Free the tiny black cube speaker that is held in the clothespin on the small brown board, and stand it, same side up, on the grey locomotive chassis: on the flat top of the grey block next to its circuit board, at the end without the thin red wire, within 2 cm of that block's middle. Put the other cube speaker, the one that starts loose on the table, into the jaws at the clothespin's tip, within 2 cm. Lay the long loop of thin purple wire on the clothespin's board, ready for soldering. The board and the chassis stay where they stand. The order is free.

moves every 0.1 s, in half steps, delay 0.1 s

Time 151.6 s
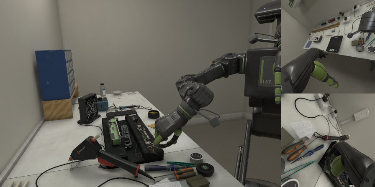C512 R515585412482593533409498458003t517533607i519558608m506544567r490542559l478541554e554546483 L600537394500600500553500585096t515512623i521394624m504394625r487393622l472396602e683513390

R491528494r500500499
R498516500m500500499
R502504500t500502499i500497498m500499500r500500501
Rm500499502l501500501
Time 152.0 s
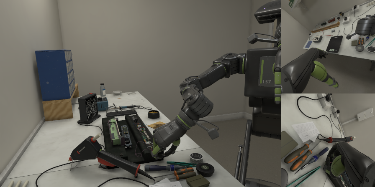C512 R513591408482593533409497458003t517533607i519558608m506545565r490542558l478541553e557547479 L600537394500600500553500585096t515512623i521394624m504394625r487393622l472396602e682513390

hold
R501498504m500500502r500499501
R497504512
R493510521
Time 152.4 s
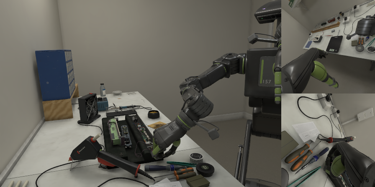C512 R513591408482593533409497458003t517533607i518558608m506544567r490542559l479541554e556548479 L600537394500600500553500585096t515512623i521394624m504394625r487393622l472396602e682513390

R492508523
R491504518
R495500513
R496498509e494494507
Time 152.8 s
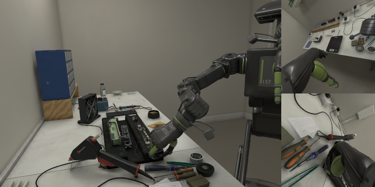C512 R511594413482593533409497458003t517533607i518558608m506544567r490541560l479541554e554549483 L600537394500600500553500585096t515512623i521394624m504394625r487393622l472396602e682513390

R496496509
R496496509
R498498510
R496496509
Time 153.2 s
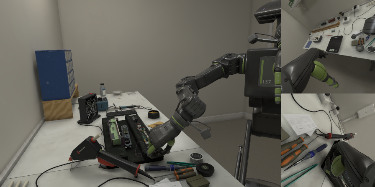C512 R510594415482593533409497458003t517533607i518558608m506544567r490541560l479541554e553548485 L600537394500600500553500585096t515512623i521394624m504394625r487393622l472396602e683513390

R499496506
R502496500
R505492497
R508484492
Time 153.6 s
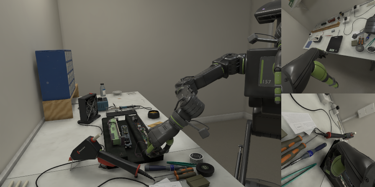C512 R509594416482593533409497458003t517533607i518558608m506544567r490541560l479541554e552548486 L600537394500600500553500585096t515512623i521394624m504394625r487393622l472396602e682513390

R508472494
R505464497500500502500
R498456508499494504500
R489452518497488505500
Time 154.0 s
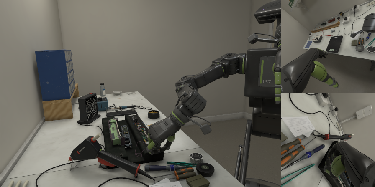C512 R510589414481593533409496458003t517533607i518558608m506544567r490541560l479541554e552547485 L600537394500600500553500585096t515512623i521394624m504394625r487393622l472396602e682513390

R476448537496482509500
R464446553495478511500
R454462565495476511500
R450480572493476513500e473488605
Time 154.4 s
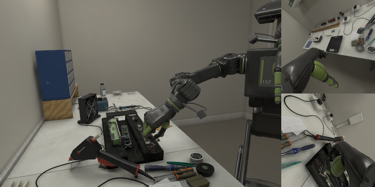C512 R504578421471592527416489447003t517533607i518558608m506544567r490541560l479541554e546544498 L600537394500600500553500585096t515512623i521394624m504394625r487393622l472396602e682513390

R449490578493476513500e480486610
R449496578495478511500e490486605
R449498576495478511500
R453498570494480509500
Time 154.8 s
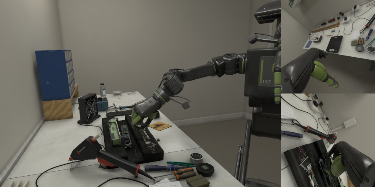C512 R492576438459590517428479434003t517533607i518558608m506544567r490541560l479541554e542541522 L600537394500600500553500585096t515512623i521394624m504394625r487393622l472396602e683513390

R461508556496484507500
R468518537497488505500
R475522518
R484520506
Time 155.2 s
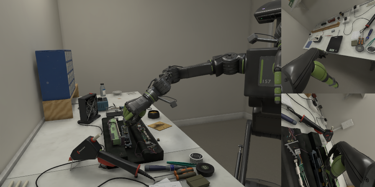C512 R482578449452587508439473426003t517533607i518558608m506544567r490541560l479541554e543538537 L600537394500600500553500585096t515512623i521394624m504394625r487393622l472396602e683513390

R496512501
R500502500500500502500
hold
hold
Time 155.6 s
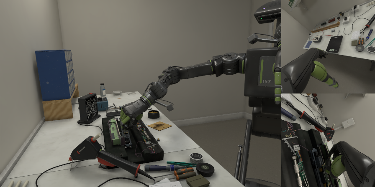C512 R480581450452587507439472426003t517533607i518558608m506544567r490541560l479541554e543539537 L600537394500600500553500585096t515512623i521394624m504394625r487393622l472396602e683513390

R504508501500502500500
R503518503
R501520502500502500500
R501516502500502500500
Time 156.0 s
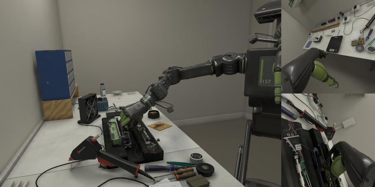C512 R480584450451587508438472426003t517533607i518558608m506544567r490541560l479541554e543540537 L600537394500600500553500585096t515512623i521394624m504394625r487393622l472396602e683513390

R502512500500502500500
R502510500500502500500
hold
hold
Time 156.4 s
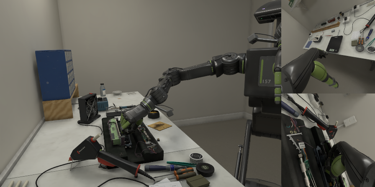C512 R480587450452587509437473427003t517533607i518558608m506544567r490541560l479541554e543541536 L600537394500600500553500585096t515512623i521394624m504394625r487393622l472396602e683513390

hold
R502498500
Rl500500501
R502498499t500501500i500499500l500500501
R502498499t500499500i500501500l500500499
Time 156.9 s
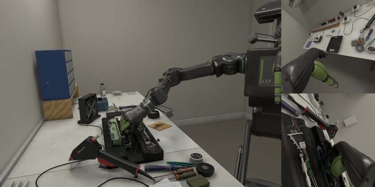C512 R479588450452587509437473427003t517533607i518558608m506544567r490541560l478541554e543542536 L600537394500600500553500585096t515512623i521394624m504394625r487393622l472396602e683513390

Rt500496500i500503500l500500499
Rt500495500i500505499
Rt500496500i499504500
Rt500499500i499504500m500500503r500500502l500500502
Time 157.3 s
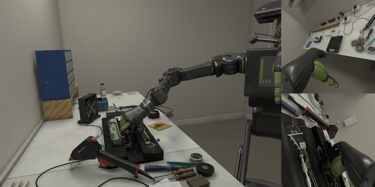C512 R479588450452587509437473427010t517528607i518563608m506544568r490541560l478541554e543542536 L600537394500600500553500585096t515512623i521394624m504394625r487393622l472396602e683513390

Rm500500505r500499504
Ri500501500m500500505r500499505
Rr500499503l500500502
Rm500500502r500500502
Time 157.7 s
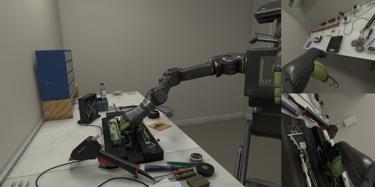C512 R479588450452587509437473427011t517528607i517565608m506544573r490540564l478541556e543542536 L600537394500600500553500585096t515512623i521394624m504394625r487393622l472396602e683513390

hold
Rl501500501
R502494500r500500501
R504488501
R506478501t500499500i500501500l500499501
R510470502502496500500
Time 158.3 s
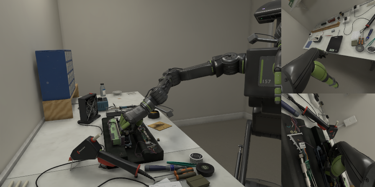C512 R480587450452587509437473427011t517528607i518565608m506543574r490540566l478541558e543541536 L600537394500600500553500585096t515512623i521394624m504394625r487393622l472396602e683513390

R516466502502490499500
R528458505507478496500l501499501
R541456509512464493500
R556474514513458491500
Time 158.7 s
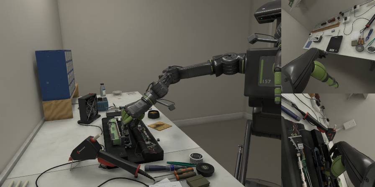C512 R483580451452588507444476421013t517527607i518566608m506544574r490540566l478539559e543538539 L600537394500600500553500585096t515512623i521394624m504394625r487393622l472396602e683513390

R565492519513458491500
R569502522513458491500
R570506524513456489500
R570510524515456489500
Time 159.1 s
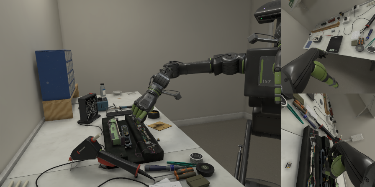C512 R496578454456590501471487405013t517527607i518566608m506544574r490540566l479539559e545532549 L600537394500600500553500585096t515512623i521394624m504394625r487393622l472396602e683513390

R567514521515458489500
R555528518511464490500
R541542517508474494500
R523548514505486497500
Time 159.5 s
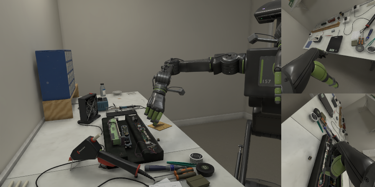C512 R510582459463593498501498400013t517527607i518566608m506544574r490540566l479539559e548528555 L600537394500600500553500585096t515512623i521394624m504394625r487393622l472396602e683513390

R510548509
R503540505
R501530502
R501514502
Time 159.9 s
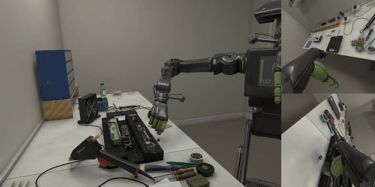C512 R513592461464593498507500400013t517527607i518566608m506544574r490540566l479539559e548529556 L600537394500600500553500585096t515512623i521394624m504394625r487393622l472396602e683513390

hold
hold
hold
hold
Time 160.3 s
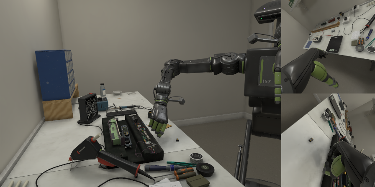C512 R513595461464593498507500400013t517527607i518566608m506544574r490540566l479539559e548530555 L600537394500600500553500585096t515512623i521394624m504394625r487393622l472396602e683513390

hold
R523488498501504490500
R545482495499508479500
R558482492500510475500
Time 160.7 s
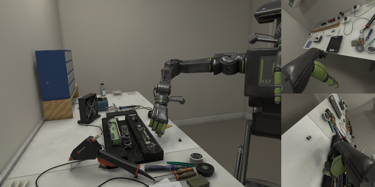C512 R515594461467594498506500400013t517527607i518566608m506544574r490540566l479539559e548530555 L600537394500600500553500585096t515512623i521394624m504394625r487393622l472396602e683513390

R562488493501510473500
R562498493499508471500
R557508494499508473500
R549512494500508477500
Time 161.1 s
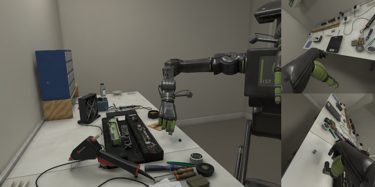C512 R528592459487599500498499400013t517527607i518566608m506544574r490540566l479539559e548529556 L600537394500600500553500585096t515512623i521394624m504394625r487393622l472396602e683513390

R536512495500506484500
R521506497501502490500
hold
hold
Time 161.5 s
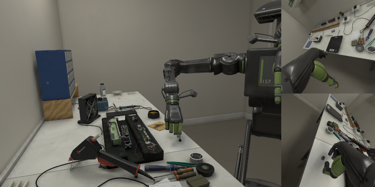C512 R536595458500600500494500400013t517527607i518566608m506544574r490540566l479539559e547530555 L600537394500600500553500585096t515512623i521394624m504394625r487393622l472396602e683513390

hold
R507510496500502502500
R512522493500504502500
R512524495500504500500
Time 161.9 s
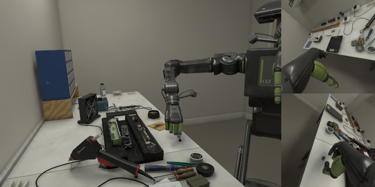C512 R536596458500600500494500400013t517527607i518566608m506544574r490540566l479539559e547531554 L600537394500600500553500585096t515512623i521394624m504394625r487393622l472396602e683513390

R507520498
R504516501
R502512500
hold
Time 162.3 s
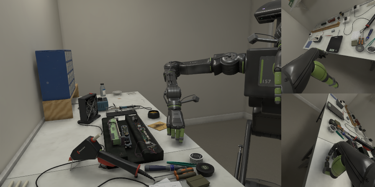C512 R538601457500600500492500400013t517527607i518566608m506544574r490540566l479539559e547532553 L600537394500600500553500585096t515512623i521394624m504394625r487393622l472396602e683513390

hold
hold
R502498500t500505500i500496501
hold
Ri500495500
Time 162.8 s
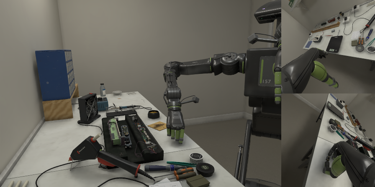C512 R538602457500600500492500400009t517530607i518564608m506544574r490540566l479539559e547533553 L600537394500600500553500585096t515512623i521394624m504394625r487393622l472396602e683513390

Rt500502500i500495500
Rt500502500i500495500
Ri500495500
Rt500499499i500499499
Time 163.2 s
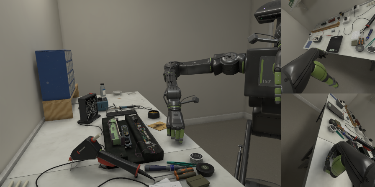C512 R538602457500600500492500400004t517533607i518559608m506544574r490540566l479539559e547533553 L600537394500600500553500585096t515512623i521394624m504394625r487393622l472396602e683513390

Rt501502498i501498498m500500497r500500497l500500498
hold
R504492501t501504498i501497499m500500497r500500497l501500497
R504486501t500503499m500500497r500500497
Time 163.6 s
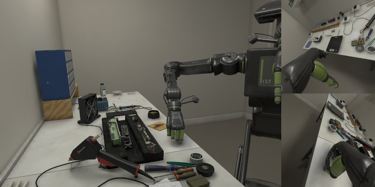C512 R538602457500600500492500400003t518533606i519559607m506544571r490540564l479539557e547533553 L600537394500600500553500585096t515512623i521394624m504394625r487393622l472396602e683513390

R502478499i500496499m500500497r500500497l501501498
R501472502500502500500m500500497r500500497l500500498
R497466518498512501500m500500497r500500497l500500498
R495460536495524503500
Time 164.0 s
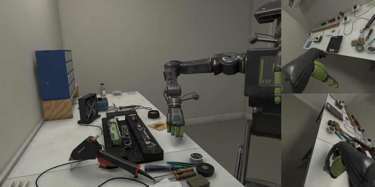C512 R538597458500600500490500400003t518533606i518558608m506544568r490540560l479539555e547532554 L600537394500600500553500585096t515512623i521394624m504394625r487393622l472396602e683513390

R493462550493532504500i501496498m500501498r500501498l500501499
R491468560492534506500
R489478567493534504500e538456559
R490488570493536504500m500500499r500502499l500501499
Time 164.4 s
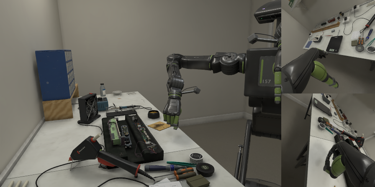C512 R535590469496600495467494406003t518533606i519558608m506545565r490540558l479540553e553522565 L600537394500600500553500585096t515512623i521394624m504394625r487393622l472396602e683513390

R490494572493536504500
R489500574493534504500
R489500574493534504500
R489500574493536504500
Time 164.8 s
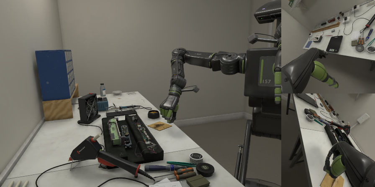C512 R532590485491599490444487418003t518533606i519558608m506545564r490542558l478541552e562514576 L600537394500600500553500585096t515512623i521394624m504394625r487393622l472396602e683513390

R489502576492536506500
R490506572492534506500
R490514563495524503500
R490522553498514501500
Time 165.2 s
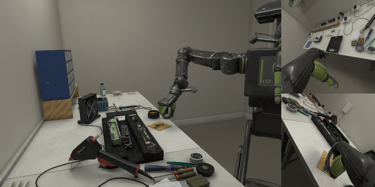C512 R530591501484598487425480437003t518533606i519558608m506545564r490542558l478541552e574512586 L600537394500600500553500585096t515512623i521394624m504394625r487393622l472396602e683513390

R494524538500508502500
R497522526
R499512512
hold
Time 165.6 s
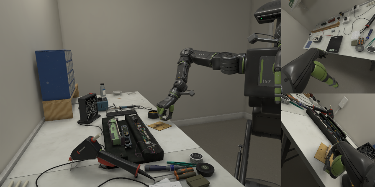C512 R528597509483598488422479440003t518533606i519558608m506545564r490542558l478541552e579515589 L600537394500600500553500585096t515512623i521394624m504394625r487393622l472396602e683513390

hold
R502498500
hold
R500500500497500503500
R497506497491500510500
R497510497490500514500e524552519
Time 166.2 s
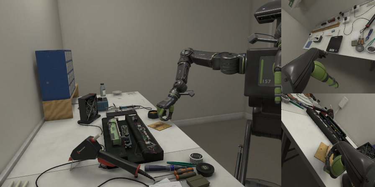C512 R528597509482598487423478440003t518533606i519558608m506545564r490542558l478541552e580516590 L600537394500600500553500585096t515512623i521394624m504394625r487393622l472396602e683513390

R499510498491500512500e523550516
R501508496494500507500e517534506
R501506496
R500504498
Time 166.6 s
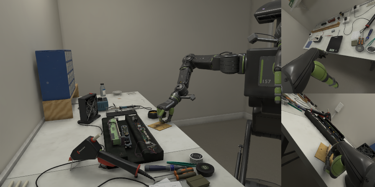C512 R527599508475595480425468442003t518533606i519558608m506545564r490542558l478541552e584525593 L600537394499600500553500585096t515512623i521394624m504394625r487393622l472396602e683513390

hold
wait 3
Rt500502499
Rt500501500i500499500
Rt500499500i500501500
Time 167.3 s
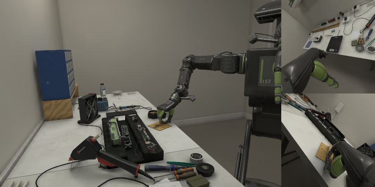C512 R527600508475595480425468442003t518533606i519558608m506545564r490542558l478541552e584526593 L600537394500600500553500585096t515512623i521394624m504394625r487393622l472396602e683513390

Rt500496501i500503500
Rt500496500i500504500
Ri500503500
Rt500498500
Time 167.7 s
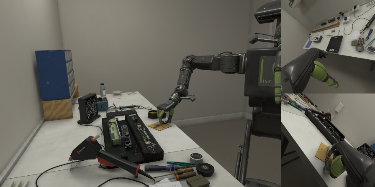C512 R527600508474595480425468442008t518530606i519562608m506545564r490542558l478541552e584526593 L600537394500600500553500585096t515512623i521394624m504394625r487393622l472396602e683513390

Rt500498500
hold
Rt500497501
Rt500497501
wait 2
R502494500
R503488503
R505480503t500500501i499501500m500500501r500500501l500500501
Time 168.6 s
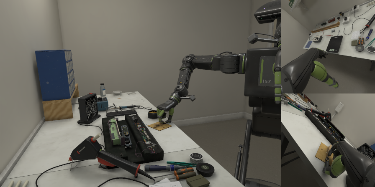C512 R527600508475595481425468442011t518528606i519563608m506545564r490542558l478541552e584525593 L600537394500600500553500585096t515512623i521394624m504394625r487393622l472396602e683513390

R508476502t499496500i498507500m500499505r500499504l501498503
R500472498506500493500t498487504i497518505m500499507l501498503
R490472491515500483500t496484508i498517507m500500506r500500504l501498503
R486476482518500478500t497488506i499512506m500500504r499501503l500499503
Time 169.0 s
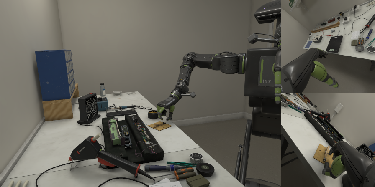C512 R527595508476596482424470442020t517522608i516572610m506543569r491541561l479539555e584520593 L600537394499600500553500585096t515512623i521394624m504394625r487393622l472396602e683513390

R485480480516500477500t499494503m500500503r499500502l500500502
R484484481513500481500t501497501i500502501r500500502l500500502
R488488482510500484500t500497504i499504505
R494492490506500491500t501492509i500509509l500500502
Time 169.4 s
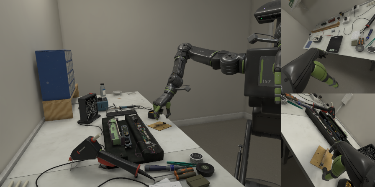C512 R524591505492600494421491439039t515510614i515584616m506543574r490541564l479539558e572506583 L600537394500600500553500585096t515512623i521394624m504394625r487393622l472396602e683513390

R499496498t500493509r500499501
Rt500496505
Rt502499501i500500501r500499501
Rt502499500
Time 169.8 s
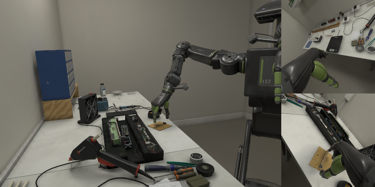C512 R523591504496600497421496439051t515502624i515593625m506544574r490541565l478539560e570504580 L600537394500600500553500585096t515512623i521394624m504394625r487393622l472396602e683513390

Rt500498500
R502498499t498499500
hold
hold
hold
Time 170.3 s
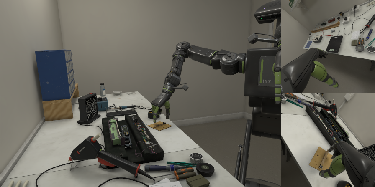C512 R523591504496600497421495439052t515501624i515593625m506544574r490540566l478539560e570505580 L600537394500600500553500585096t515512623i521394624m504394625r487393622l472396602e683513390

R502500500
R502504500
R502504499
R502504499
hold
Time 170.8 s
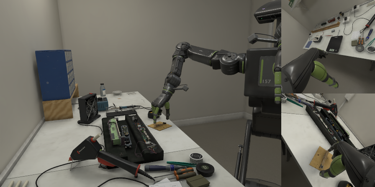C512 R523592504496600497421495439052t515501624i515593625m506544574r490540566l478539560e569505580 L600537394500600500553500585096t515512623i521394624m504394625r487393622l472396602e683513390

R502502500
R502504500
R502506500
R502508500
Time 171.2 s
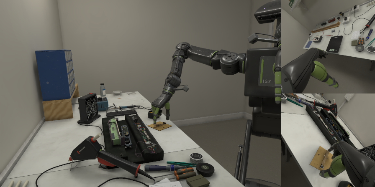C512 R523592504496600497421495439053t515501624i515593625m506544574r490540566l478539560e569506580 L600537394499600500553500585096t515512623i521394624m504394625r487393622l472396602e683513390

R500508500
R500508500
R502508500
R502508500i500498501
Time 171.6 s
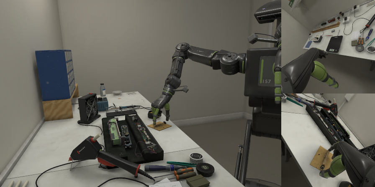C512 R523593504496600497421494439053t515501624i515594625m506544574r490540566l478539560e569506580 L600537394500600500553500585096t515512623i521394624m504394625r487393622l472396602e683513390

R502508500i500497501
R502508500
R502508500i501496501
R502510500
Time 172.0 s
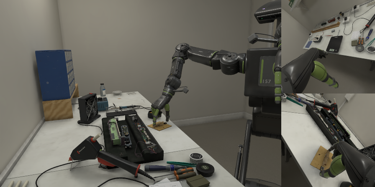C512 R523594503495600496421494439053t515501624i514594625m506544574r490540566l478539560e568507580 L600537394499600500553500585096t515512623i521394624m504394625r487393622l472396602e683513390

R502510500
R502510500i501495500
R504510501
R504510501
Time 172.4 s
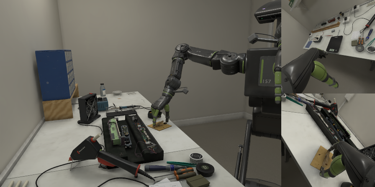C512 R523595503495600496421494439053t515501624i515594625m506544574r490540566l478539560e568508580 L600537394499600500553500585096t515512623i521394624m504394625r487393622l472396602e683513390

hold
Ri501494501
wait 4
Ri501494501
hold
Ri501493502
hold
hold
